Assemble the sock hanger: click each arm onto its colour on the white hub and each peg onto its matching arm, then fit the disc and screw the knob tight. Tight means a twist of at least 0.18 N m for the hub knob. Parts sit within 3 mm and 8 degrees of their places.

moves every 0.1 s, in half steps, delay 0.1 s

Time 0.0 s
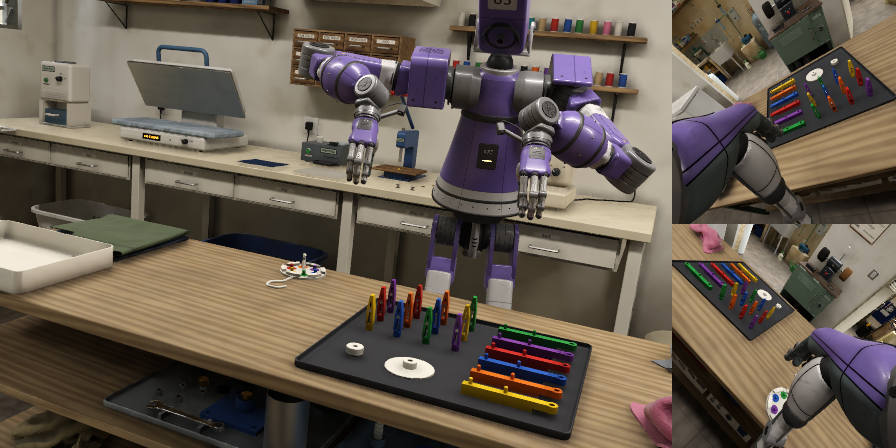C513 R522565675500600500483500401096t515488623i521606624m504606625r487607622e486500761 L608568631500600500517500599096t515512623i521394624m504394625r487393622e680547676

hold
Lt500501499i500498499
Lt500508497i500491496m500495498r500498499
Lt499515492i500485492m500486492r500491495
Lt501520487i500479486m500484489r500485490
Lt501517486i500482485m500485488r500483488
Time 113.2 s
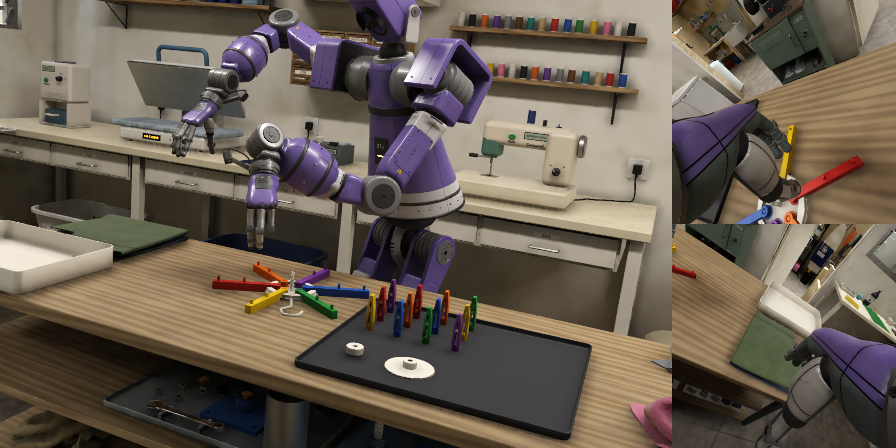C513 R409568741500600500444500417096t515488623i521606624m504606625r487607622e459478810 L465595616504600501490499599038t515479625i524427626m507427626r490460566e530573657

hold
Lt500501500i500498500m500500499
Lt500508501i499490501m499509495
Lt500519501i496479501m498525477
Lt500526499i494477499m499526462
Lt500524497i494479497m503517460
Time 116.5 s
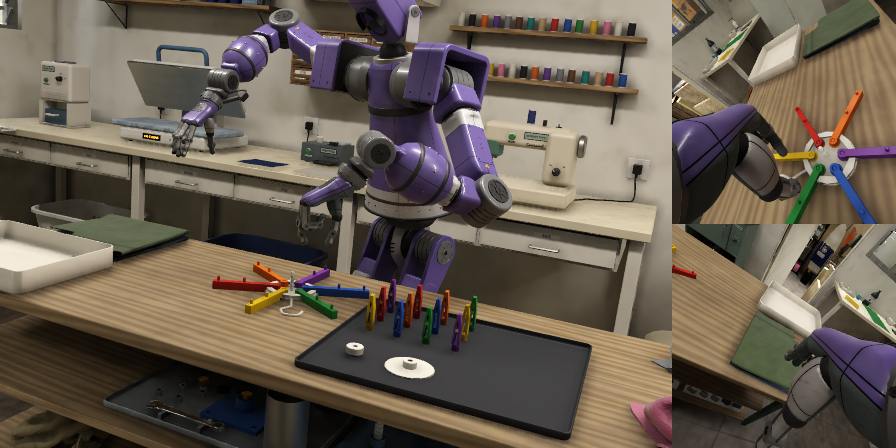C513 R409568741500600500444500417096t515488623i521606624m504606625r487607622e459478810 L499590608501600497600499500021t515478625i516428626m506457574r490460566e586567632

L543500487502562498500
L543500487502560498500e506474479
L543500487502560500500e497480481
L542502489502560500500
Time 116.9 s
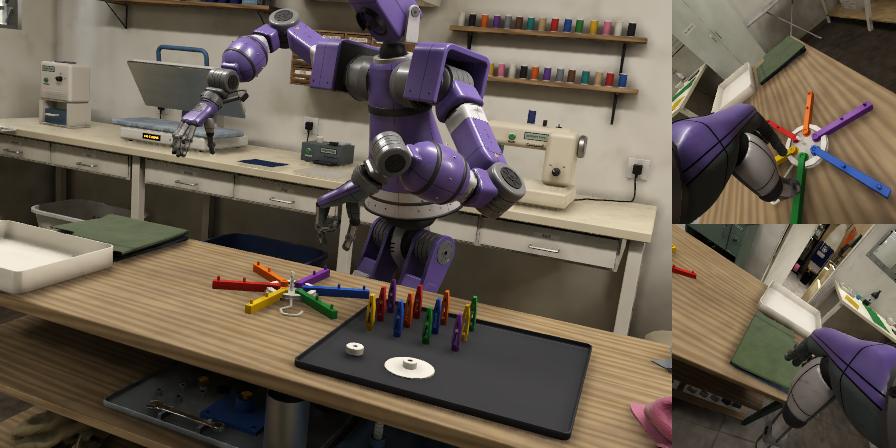C513 R409568741500600500444500417096t515488623i521606624m504606625r487607622e459478810 L508590605499600498590499456021t515478625i516428626m506457574r490460566e591559627

L544502489502564498500
L542500489500562498500
L541500489500560498500
L541500489500562498500e489464470
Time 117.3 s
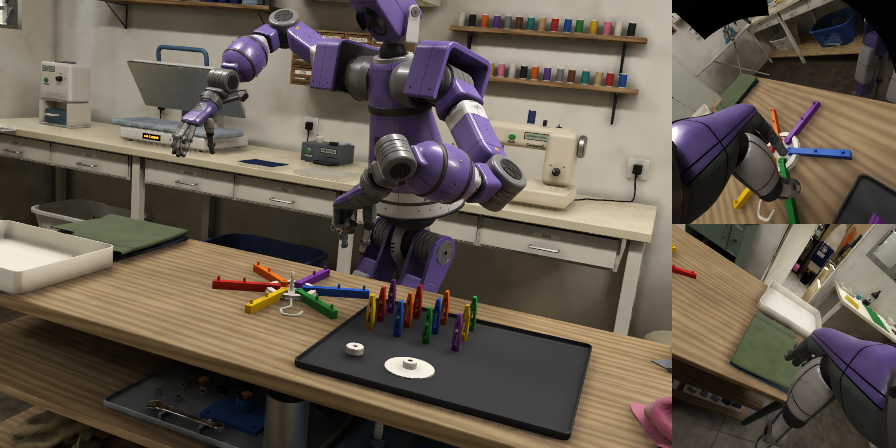C513 R409568741500600500444500417096t515488623i521606624m504606625r487607622e459478810 L518590603499600499560500420021t515478625i516428626m506457574r490460566e590555622

L541500489500562498500e496448463
L545500487500562498500e498444465
L545500487500562498500e495448471
L542500489500562498500e492452474
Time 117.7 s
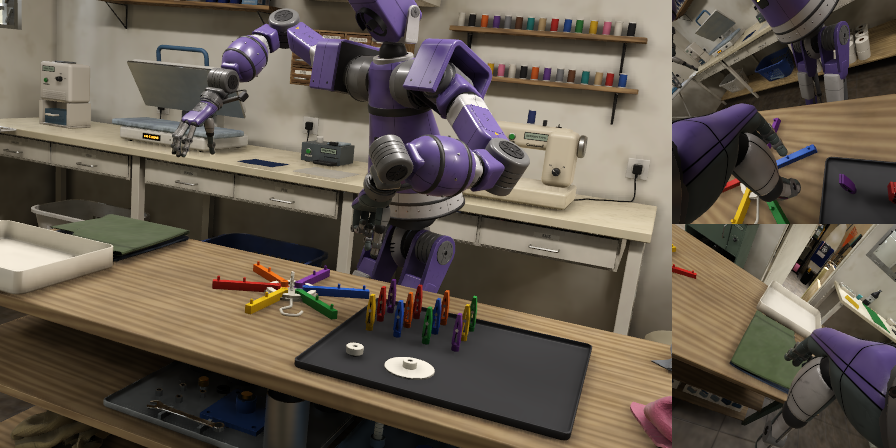C513 R409568741500600500444500417096t515488623i521606624m504606625r487607622e459478810 L527590601499600500518500402021t515478625i516428626m506457574r490460566e589545615

L541506489500560498500e494458479
L541510489500558498500e495464483
L534520492500550498500e496474489
L528530493500540500500e495488495
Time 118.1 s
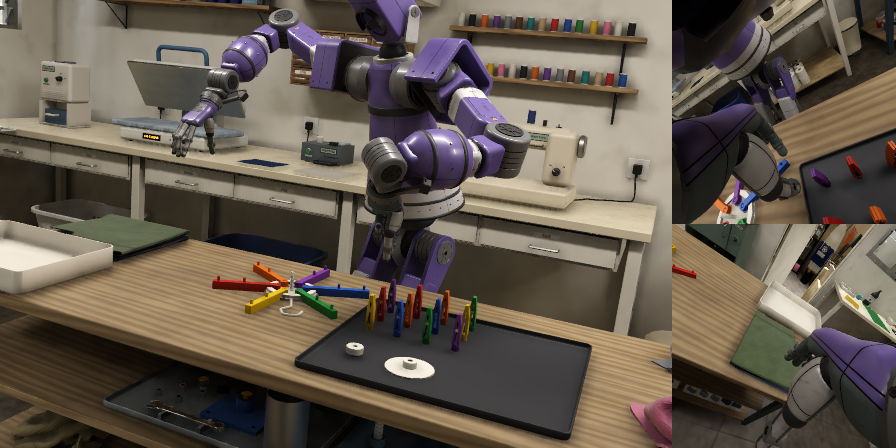C513 R409568741500600500444500417096t515488623i521606624m504606625r487607622e459478810 L536592598500600500474500403021t515478625i516428626m506457574r490460566e588536611

L517538495500524500500e494504501
L508542499500512500500
L502528500
L500510500
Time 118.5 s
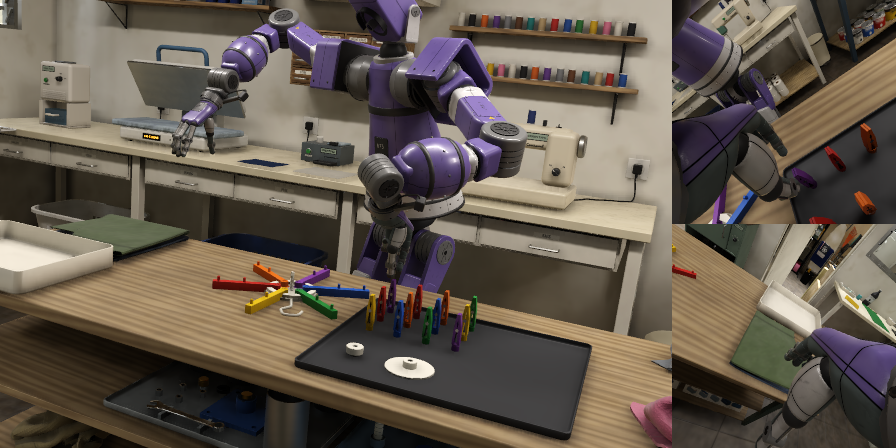C513 R409568741500600500444500417096t515488623i521606624m504606625r487607622e459478811 L539600598500600501459501409021t515478625i516428626m506457574r490460566e586536610

hold
hold
L498514502t500493500i499506500
L498530502498500500500
L500536502t500493500i500507500
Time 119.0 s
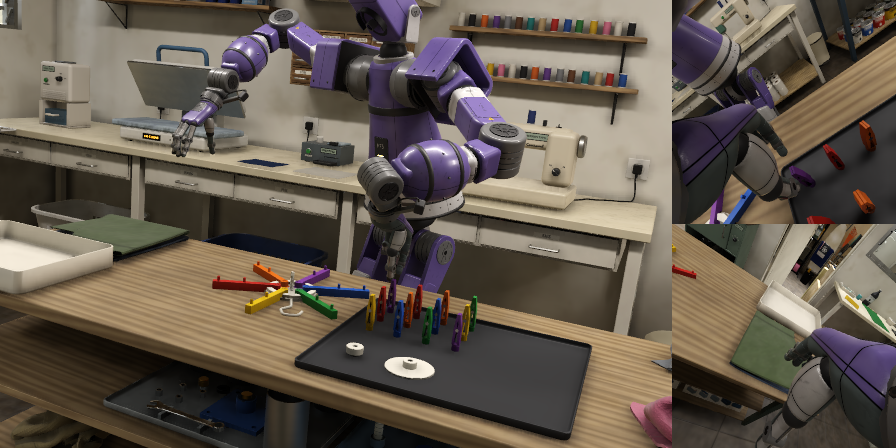C513 R409568741500600500444500417096t515488623i521606624m504606625r487607622e459478811 L539601598500600500459500409019t515477625i515430626m507457574r490460566e586537611

L500532500t500494500i501507500
L500524500t500495500i501507500
L500514500t500495500i501507500
L500506500t500494500i501507500
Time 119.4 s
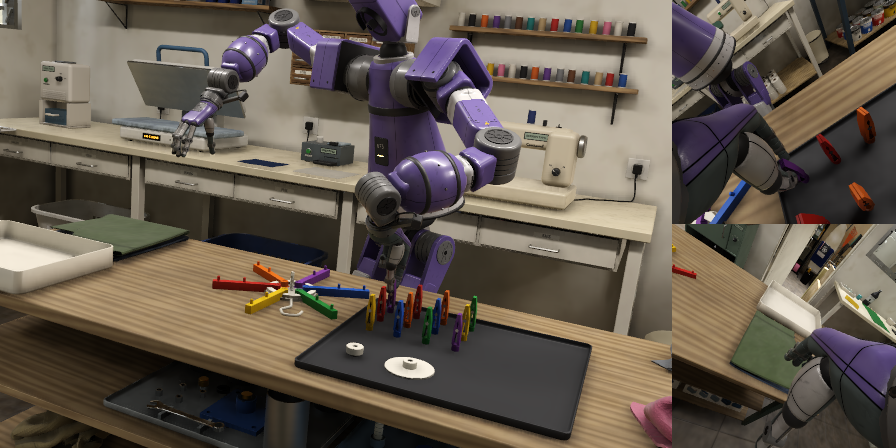C513 R409568741500600500444500417096t515488623i521606624m504606625r487607622e459478810 L539608598500600500459500409005t515468625i516439626m507457574r490460566e584539611

Lt500494500i501507500
Lt501492497i501508497r500500499
Lt502481492i503520491m500500497r500500497
Lt504470486i506529484
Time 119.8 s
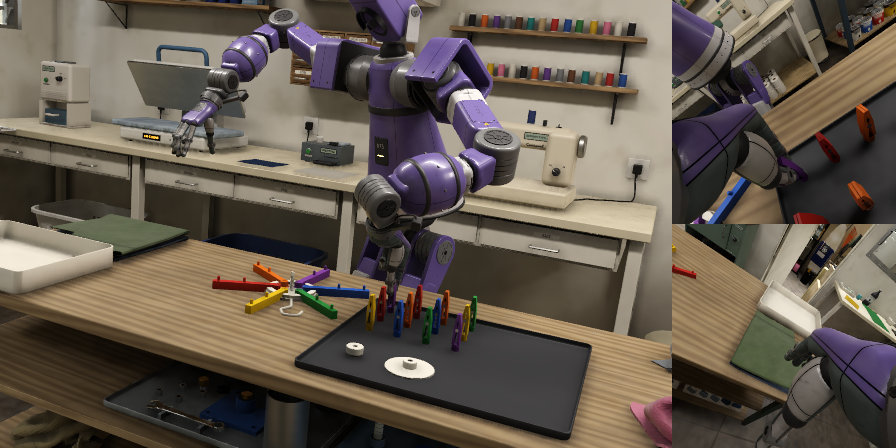C513 R409568741500600500444500417096t515488623i521606624m504606625r487607622e459478811 L539609598500600499459499409000t515465625i516443627m506457574r490460566e584540611

Lt504469485i506530483m500500497r500500497
Lt504468485i506531483m500500497r500500497
L500498500m500500497
L500492500m500500497r500500497
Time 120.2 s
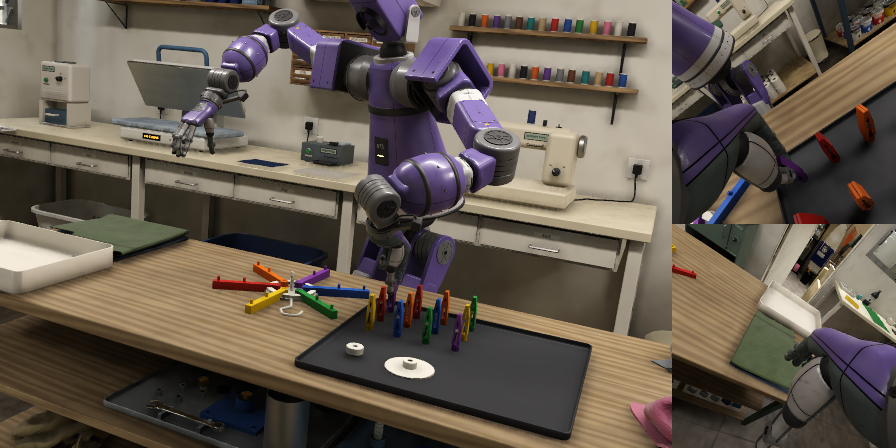C513 R409568741500600500444500417096t515488623i521606624m504606625r487607622e459478810 L539609598500600499459499409000t515464624i516444626m507457570r490460562e584540611

L500486500m500500497
L500478500m500500497r500499497
L500474500
L498482500t506468485m500500497r500499498
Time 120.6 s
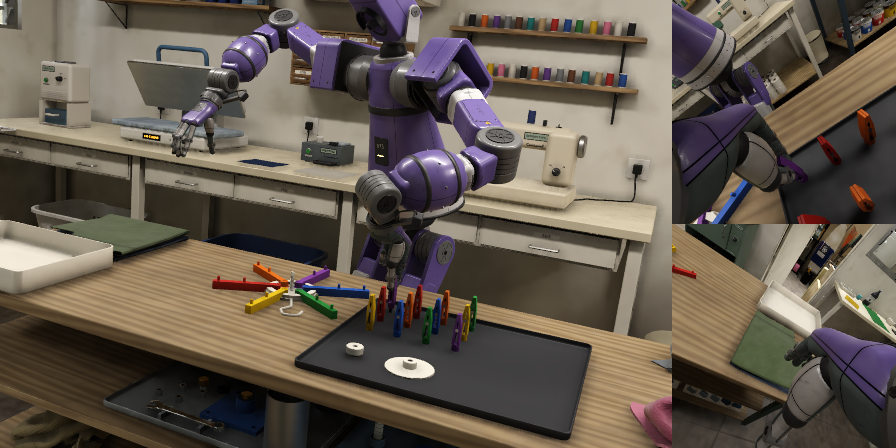C513 R409568741500600500444500417096t515488623i521606624m504606625r487607622e459478810 L539606598500600499459499409000t514464624i517444626m507456566r490459559e585539611

L500492500
hold
Lm500499499r500499499
hold
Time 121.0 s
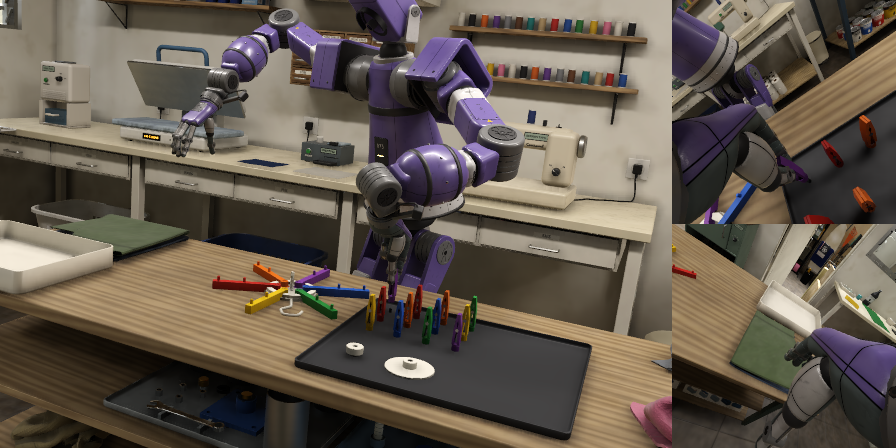C513 R409568741500600500444500417096t515488623i521606624m504606625r487607622e459478810 L539603598500600499459499409000t514464624i517444626m507456563r490458556e586538611

hold
Lr500503501
hold
Lr500503502
Lr500502502
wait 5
L495482503500498500500
L488464512500494500500
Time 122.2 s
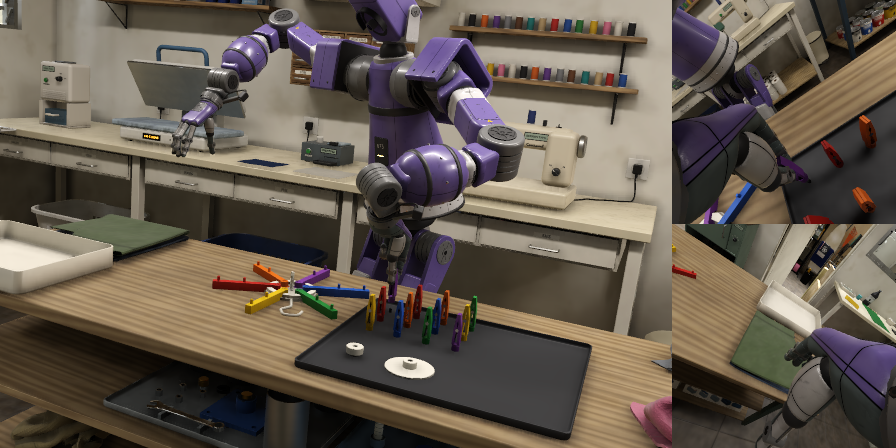C513 R409568741500600500444500417096t515488623i521606624m504606625r487607622e459478810 L539603598500600499459499409000t514464624i517444626m507455563r490462559e586538611

L473456528500488500500
L458460545502480498500
L443472559502474500500
L434484568502472500500
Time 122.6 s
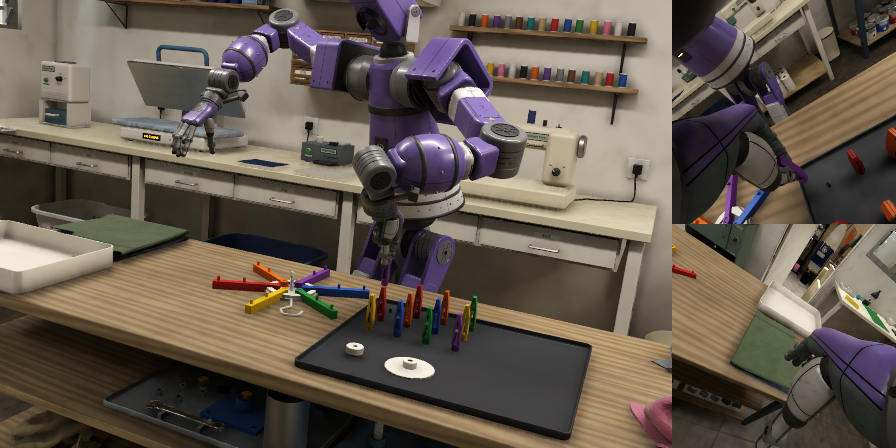C513 R409568741500600500444500417096t515488623i521606624m504606625r487607622e459478810 L533595604501600500468500405000t514464624i517444626m507455563r490462559e586536610

L431494571502470500500e480514501
L431498571502468500500
L431500571502468500500
L431502573502470502500
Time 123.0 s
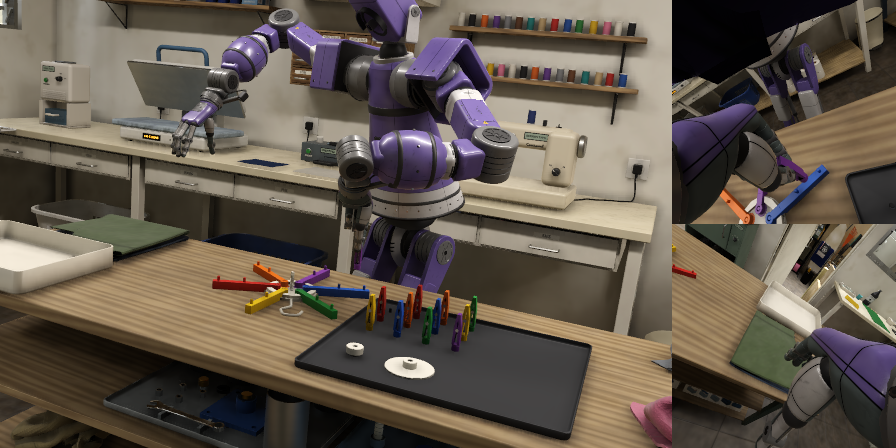C513 R409568741500600500444500417096t515488623i521606624m504606625r487607622e459478810 L518593619501600500490500401000t514464624i517444626m507455563r490462559e581539611

L433502570502470502500
L438502566502470502500
L445512558502474502500
L458524544502482502500
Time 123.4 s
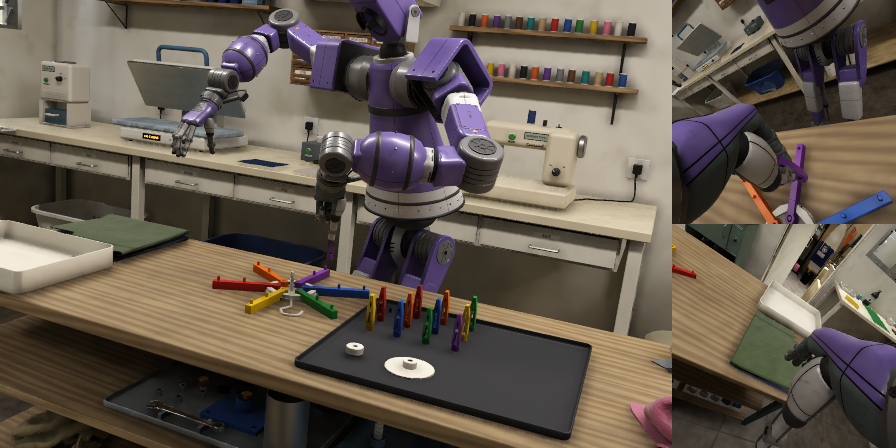C513 R409568741500600500444500417096t515488623i521606624m504606625r487607622e459478810 L504593634500600501513501401000t514464624i517444626m507455563r490462559e575545612

L475536526502488500500
L490540510
L498526502
hold
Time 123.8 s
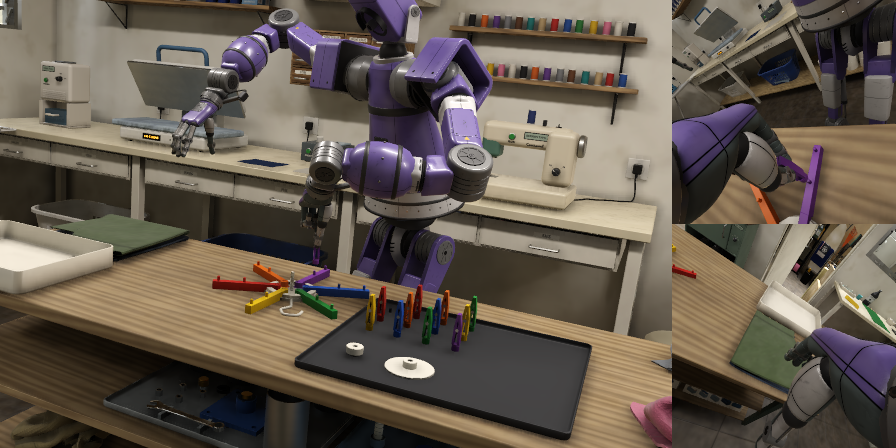C513 R409568741500600500444500417096t515488623i521606624m504606625r487607622e459478810 L498600640500600502522502402000t514464624i517444626m507455563r490462559e572550615

hold
hold
hold
L500506500500500502500
L500510500
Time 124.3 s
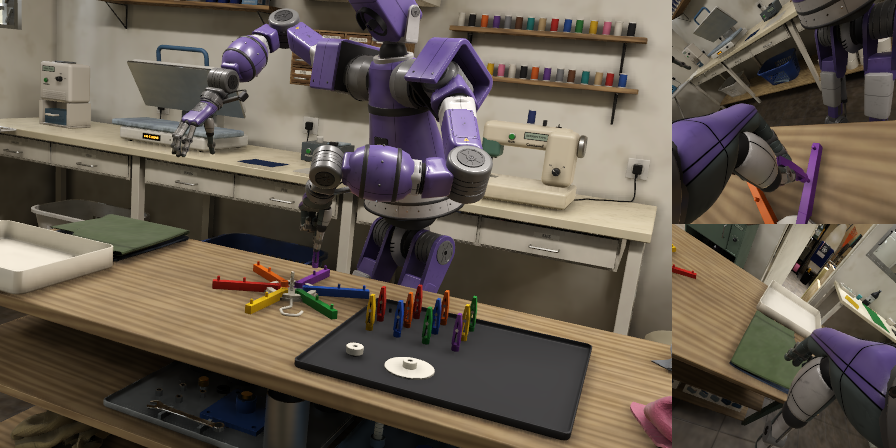C513 R409568741500600500444500417096t515488623i521606624m504606625r487607622e459478810 L498601640500600502522502402000t514464624i517444626m507455563r490462559e572551615

L500510500
L500508502
L500510502
L502510500
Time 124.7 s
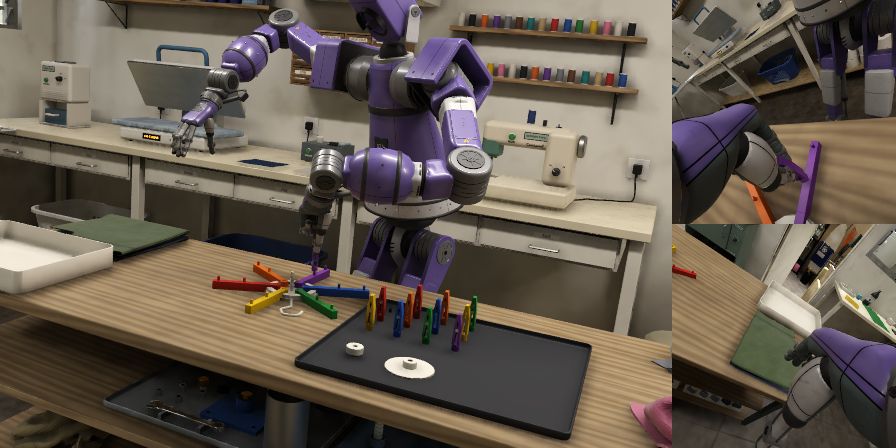C513 R409568741500600500444500417096t515488623i521606624m504606625r487607622e459478810 L497603641499600502522502402000t514464624i517444626m507455563r490462559e572551616

hold
hold
L500502500
hold
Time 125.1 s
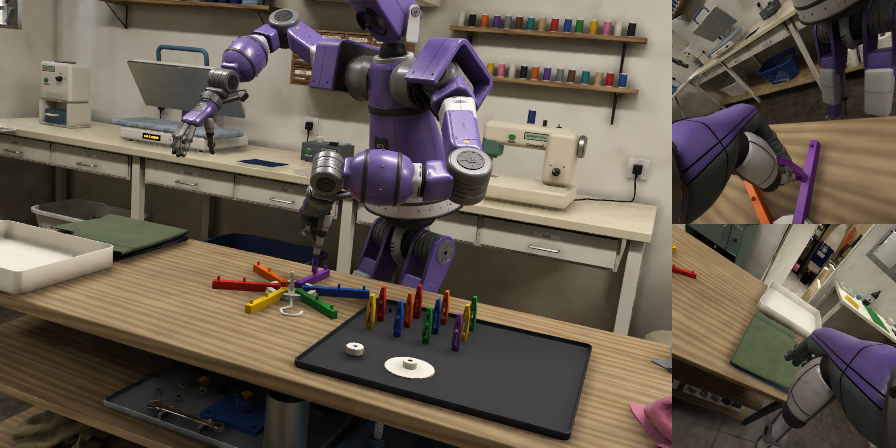C513 R409568741500600500444500417096t515488623i521606624m504606625r487607622e459478810 L498604641499600502522502402000t514464624i517444626m507455563r490462559e572552616

L500504500
L500508500
L500514500
L500518500
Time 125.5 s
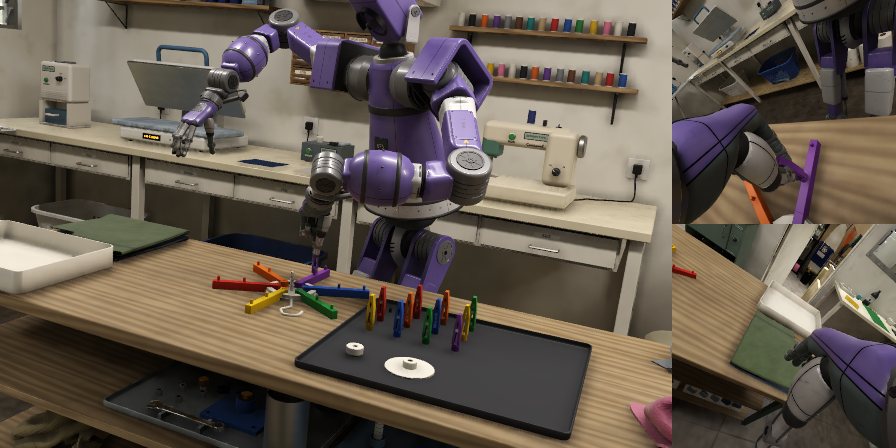C513 R409568741500600500444500417096t515488623i521606624m504606625r487607622e459478810 L497605641499600502522502402000t514464624i517444626m507455563r490462559e572552616

L502520500
hold
L502514498
hold
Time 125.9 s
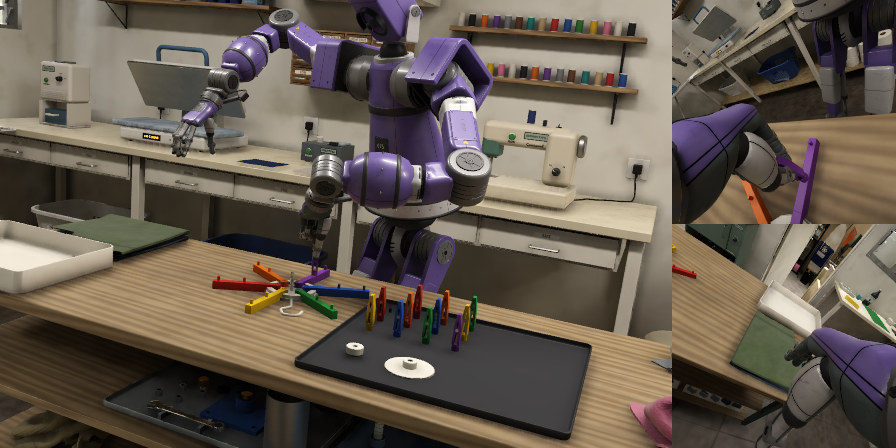C513 R410568741500600500444500417096t515488623i521606624m504606625r487607622e459478810 L497606641499600502522502402000t514464624i517444626m507455563r490462559e572552617

hold
L502506500
L502500500
L500494498
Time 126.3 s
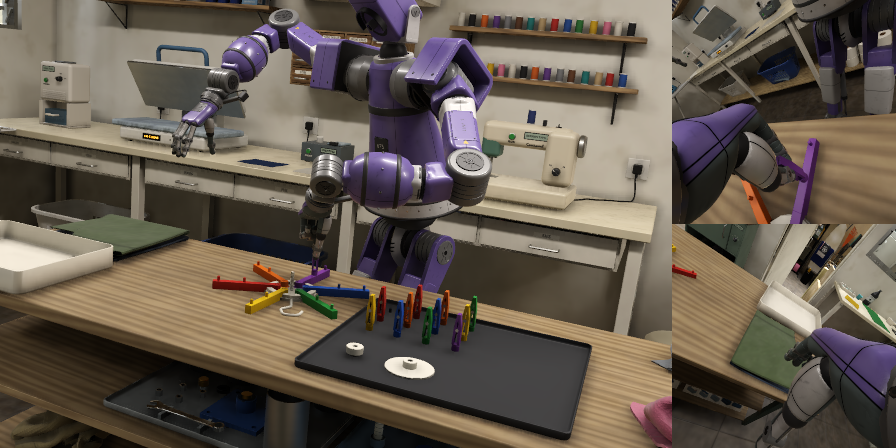C513 R409568741500600500444500417096t515488623i521606624m504606625r487607622e459478810 L498606641499600502522502402000t514464624i517444626m507455563r490462559e572552616

L500490498
L500490500
hold
hold
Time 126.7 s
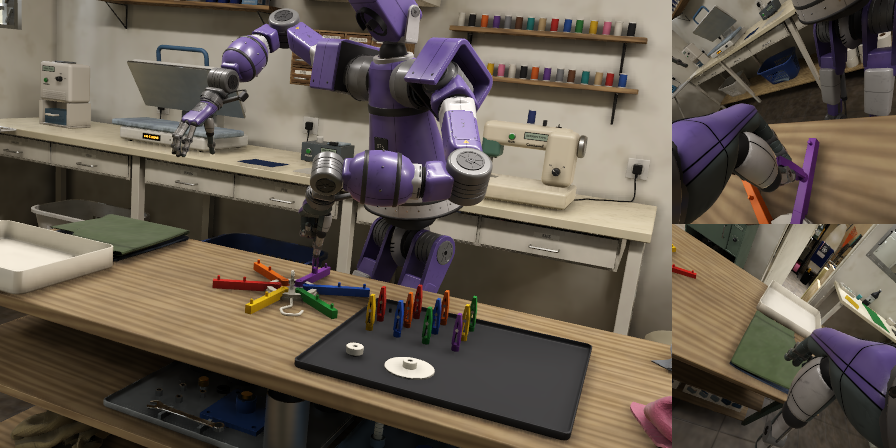C513 R409568741500600500444500417096t515488623i521606624m504606625r487607622e459478810 L498604641499600502522502402000t514464624i517444626m507455563r490462559e572552616

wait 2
L500504500t505475490i504524488
L500510500t501491497i501509497
Lt500501500i500499500
Lt500501500
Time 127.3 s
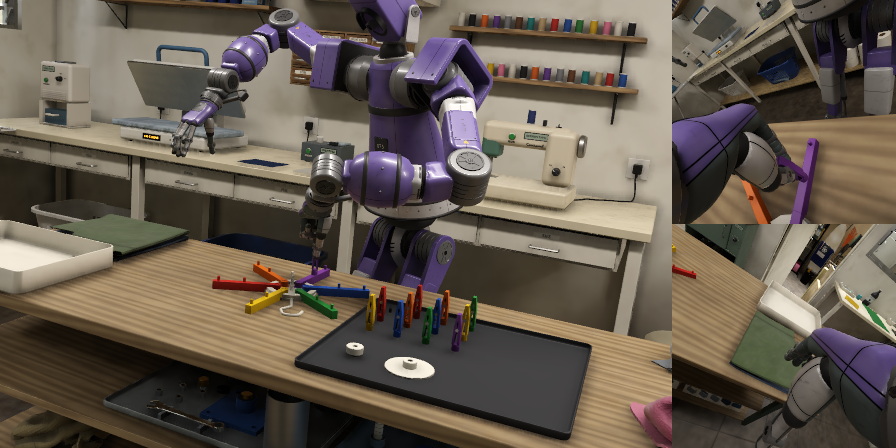C513 R409568741500600500444500417096t515488623i521606624m504606625r487607622e459478810 L498606641499600502522502402001t514465624i516443626m507455563r490462559e572552616

L500498500t500502500i500499500
L500494500t500502500i500499500
L500476500t501505499i500495499m500500502r500500501
L500458500t501509500i499489499m500501505r500499504e500480486
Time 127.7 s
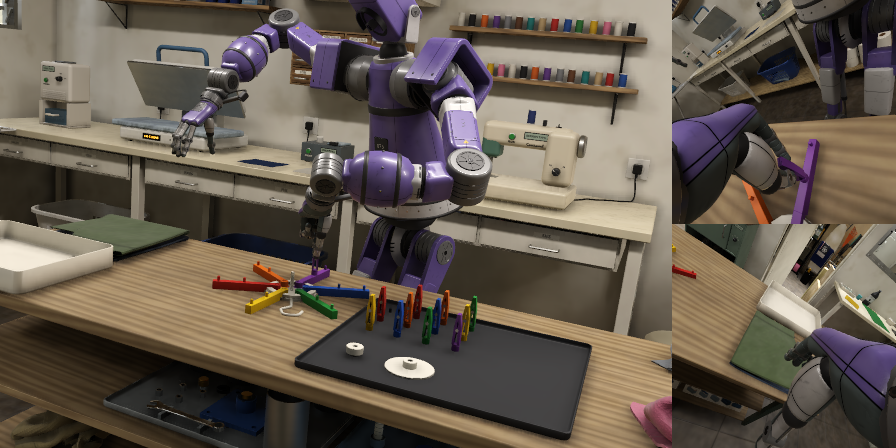C513 R409568741500600500444500417096t515488623i521606624m504606625r487607622e459478810 L498604641499600502522502402005t514468624i516441626m507455563r490462559e572552616

L503450496500496500500t501510500i499487499m500501504r500499504
L505450493500490500500i499491500m500501507r500499504
L511464482500478500500m500500506r500499503
L515478470500464500500m500500505
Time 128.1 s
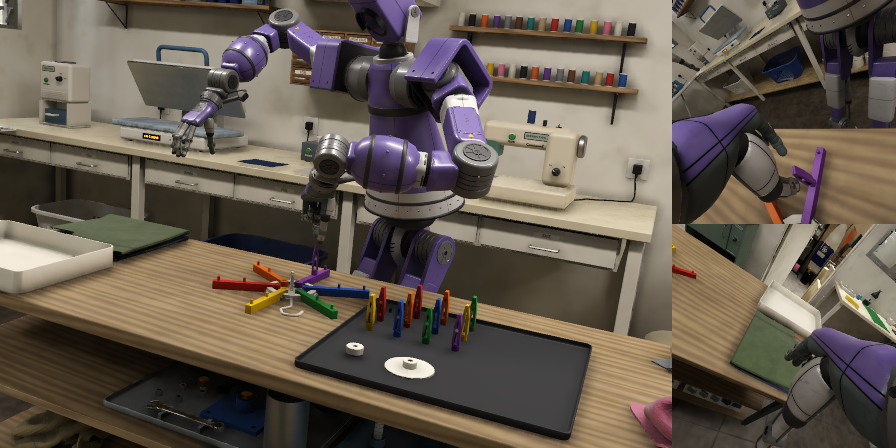C513 R409568741500600500444500417096t515488623i521606624m504606625r487607622e459478810 L498594639499600501527502404020t515477624i515428625m507457570r490461564e574548614

L523492461500452500500r500499502
L528498458500446500500
L528500456500444500500
L528500456500442500500
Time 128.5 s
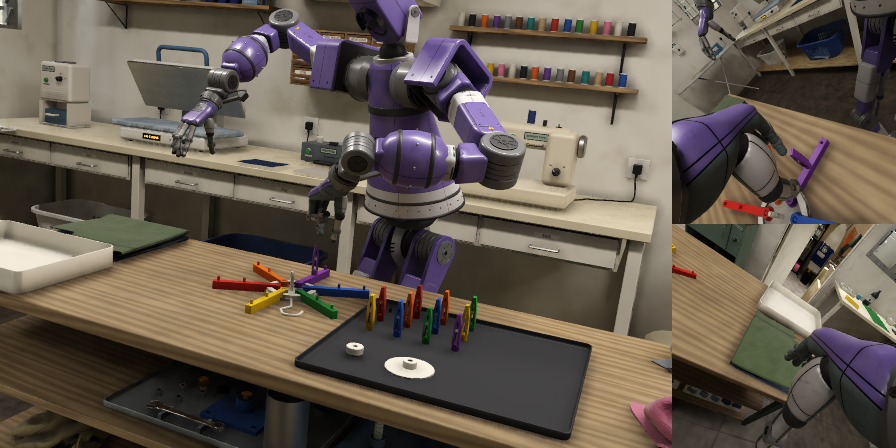C513 R409568741500600500444500417096t515488623i521606624m504606625r487607622e459478810 L503592631499600501560501420021t515478624i515428625m507457574r490460566e587542613

L528500456500442500500
L528500454500442500500
L526500454500442500500
L528500454500442500500
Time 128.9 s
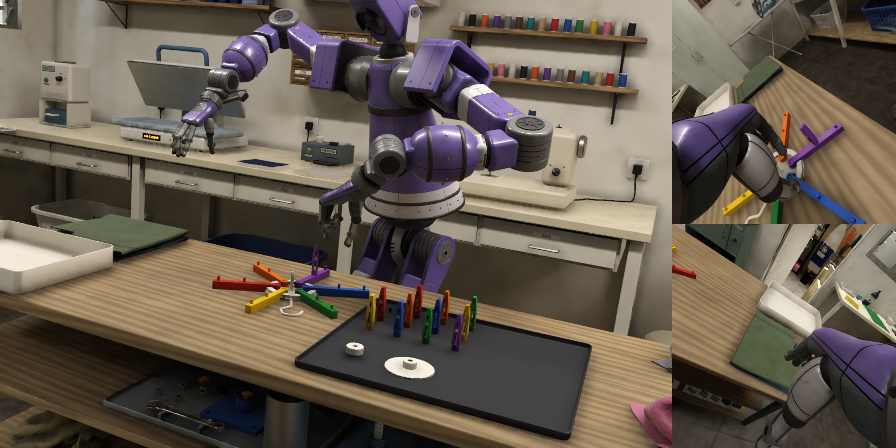C513 R409568741500600500444500417096t515488623i521606624m504606625r487607622e459478811 L510592621499600500588501453021t515478624i515428625m507457574r490460566e600532614

L528500456500444500500
L526500456500444500500
L526500456500442500500
L528500454500442500500
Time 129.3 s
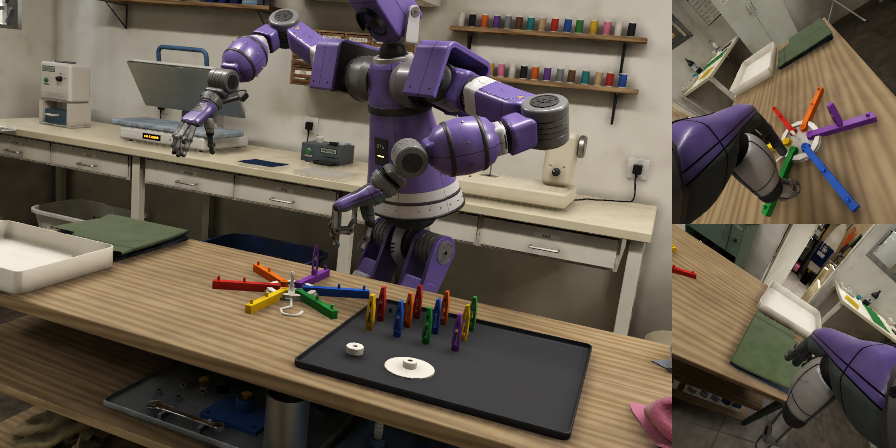C513 R409568741500600500444500417096t515488623i521606624m504606625r487607622e459478810 L515592611499600500600501495021t515478624i515428625m507457574r490460566e608520616

L528500456500444500500
L528500454500442500500
L526500454500440500500
L526500454500440500500
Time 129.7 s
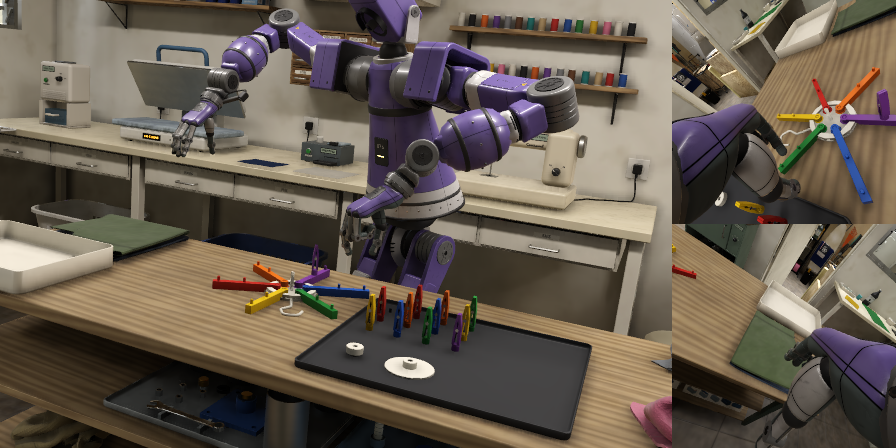C513 R409568741500600500444500417096t515488623i521606624m504606625r487607622e459478810 L522592601500600500593501537021t515478624i515428625m507457574r490460566e611511617

L528500454500442500500
L528500454500440500500
L526502456500442500500
L526504456500444500500
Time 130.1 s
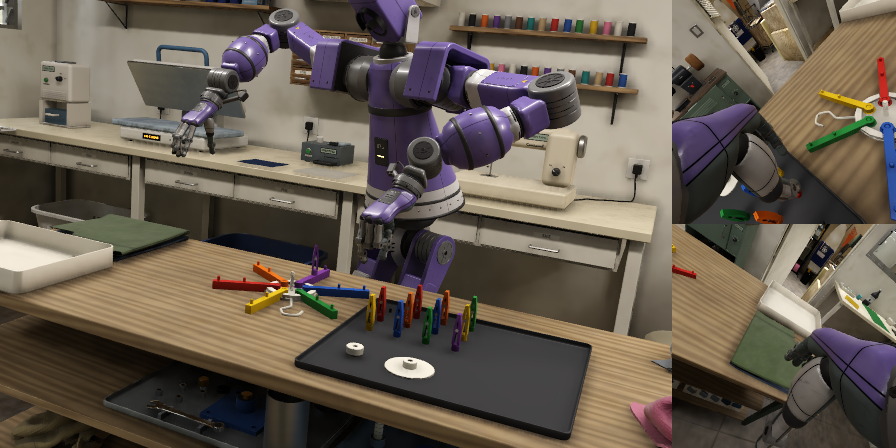C513 R409568741500600500444500417096t515488623i521606624m504606625r487607622e459478810 L528592591500600500569500573021t515478624i515428625m507457574r490460566e612509617

L521512463500452500500
L517522471500462500500
L511534482500478498500
L505538493498490498500
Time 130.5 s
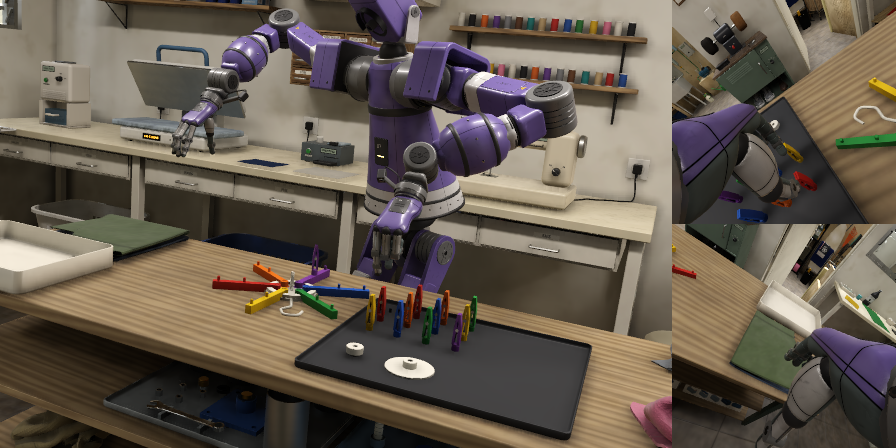C513 R409568741500600500444500417096t515488623i521606624m504606625r487607622e459478810 L532596584499600500542500591021t515478624i515428625m507457574r490460566e611514616

L500526498
hold
L500500500500500500500
hold
L500502500t500497500i499502500
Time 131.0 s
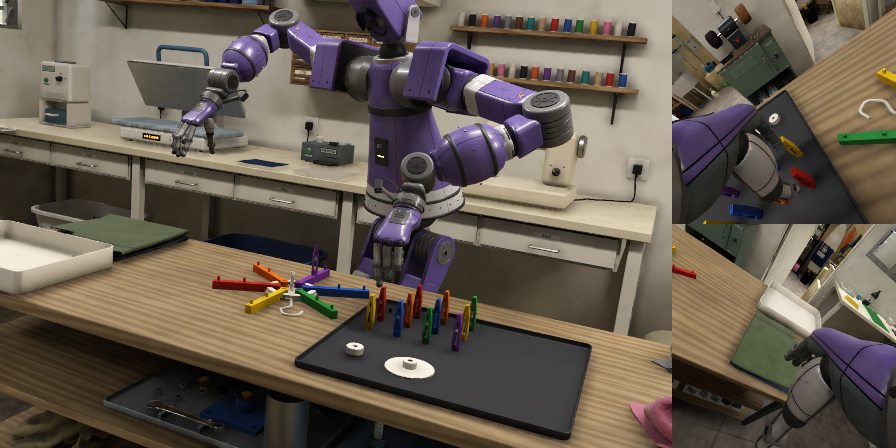C513 R409568741500600500444500417096t515488623i521606624m504606625r487607622e459478810 L532600583500600500539500592021t515478624i515428625m507457574r490460566e610519616

L502516500t500495500i499504500
L502530502502500500500i500505500
L502536502t500496500i500505500
L500534500t500496500i500505500
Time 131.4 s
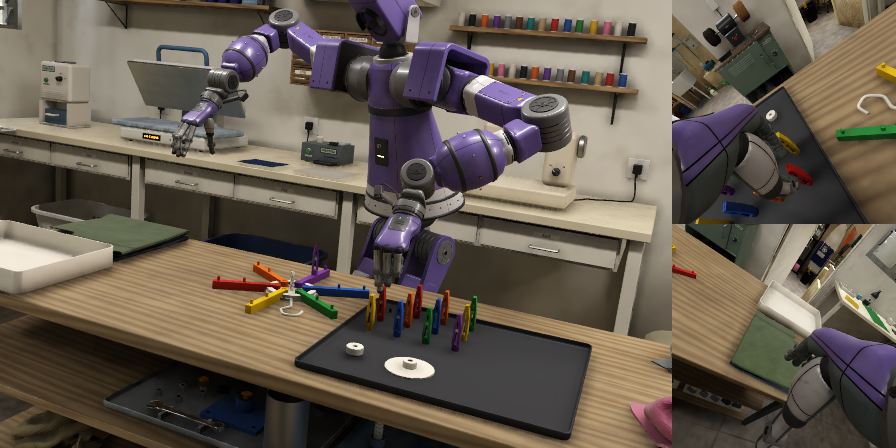C513 R409568741500600500444500417096t515488623i521606624m504606625r487607622e459478810 L533604584500600500539500592015t515474624i515432625m507457574r490460566e609521616

L500524500t500496500i500505500
L500514500t500496500i501505500
Lt500496500i501505500
Lt500496500i501505500
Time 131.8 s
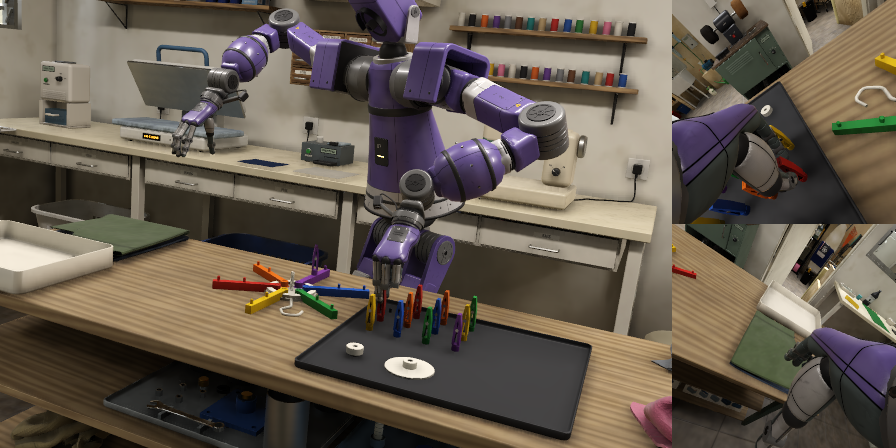C513 R409568741500600500444500417096t515488623i521606624m504606625r487607622e459478810 L533609584500600500539500592007t515469624i516438625m507457574r490460566e609525617

Lt500496500i500505500
Lt500496500i500505500
Lt500499500i500501500
Lt501488496i502512495m500500499r500500499
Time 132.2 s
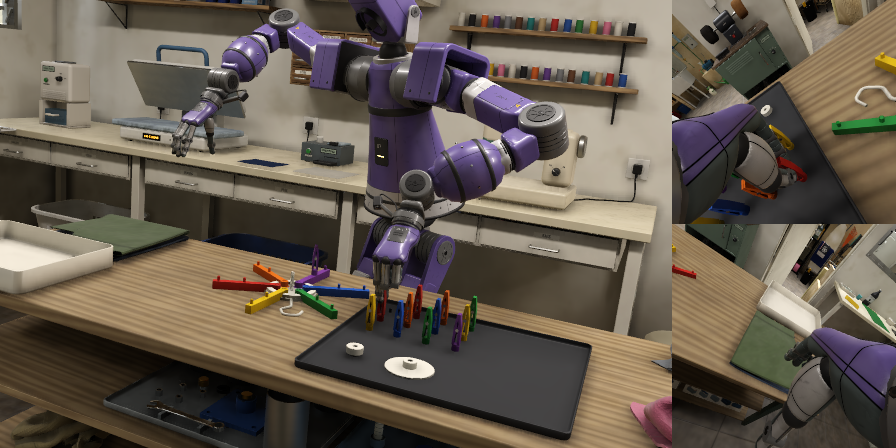C513 R409568741500600500444500417096t515488623i521606624m504606625r487607622e459478810 L533609584500600500539500592002t515466625i516442626m507457574r490460566e609525617

Lt502477490i504523489m500500497r500500497
Lt504469485i506530484
L500494500m500500497r500500497
L500486500i504530484m500500497r500500497
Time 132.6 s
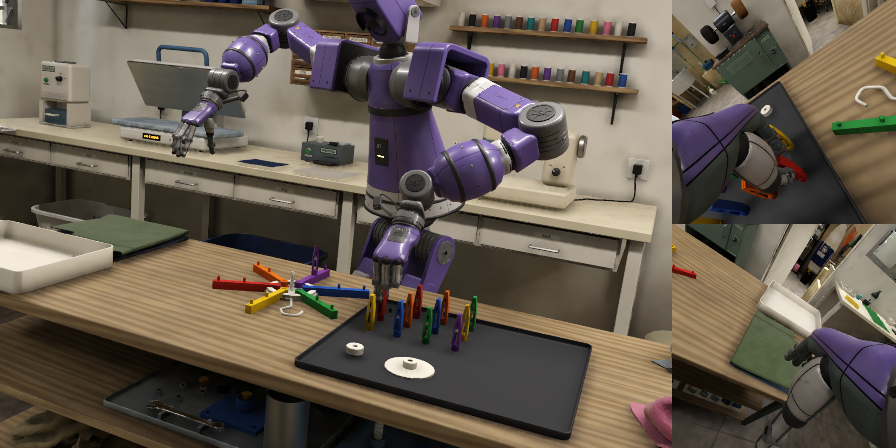C513 R409568741500600500444500417096t515488623i521606624m504606625r487607622e459478810 L533609584500600500539500592000t514463623i518443625m507457571r490460563e609525617

L500476500m500500497
L500472500m500500497r500500497
L500480500
Lt506471486m500500497r500499497
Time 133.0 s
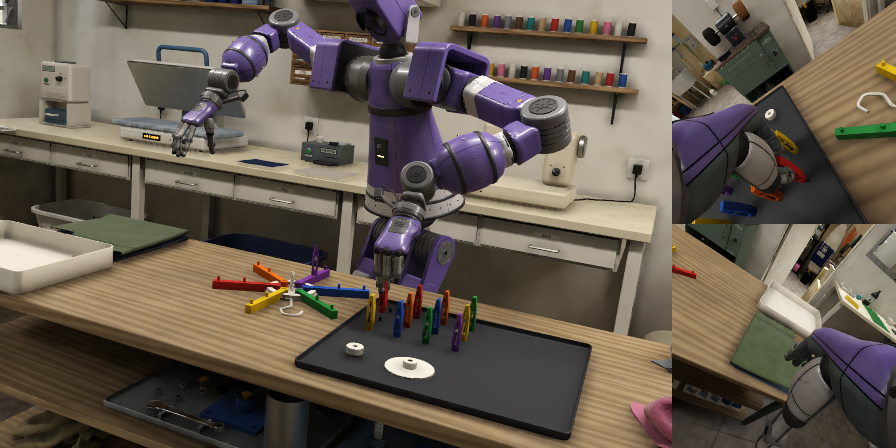C513 R409568741500600500444500417096t515488623i521606624m504606625r487607622e459478810 L533604584500600500539500592000t514463624i516443625m507457567r490460560e609522617

hold
hold
Lm500500498r500503501
hold
Lr500503501
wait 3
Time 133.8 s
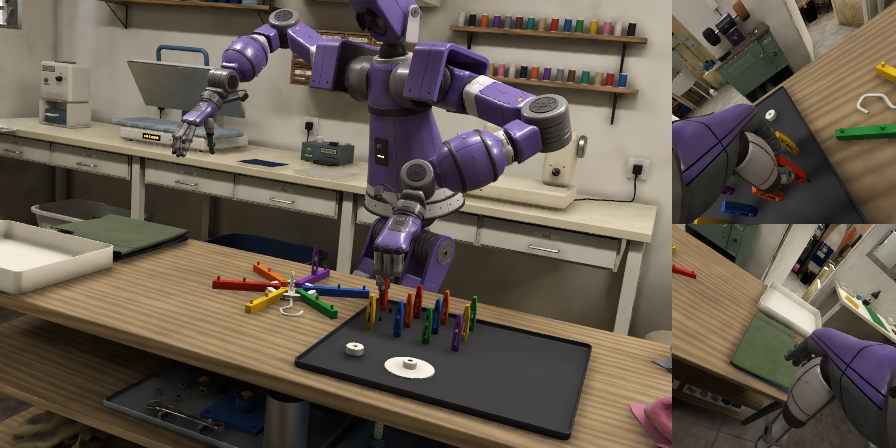C513 R409568741500600500444500417096t515488623i521606624m504606625r487607622e459478810 L533604584500600500539500592000t514464623i516443625m507456563r490462559e609521616

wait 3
L493480503500498500500
L483462507500496500500
L460454518500490500500
L436458530500484500500e463554490
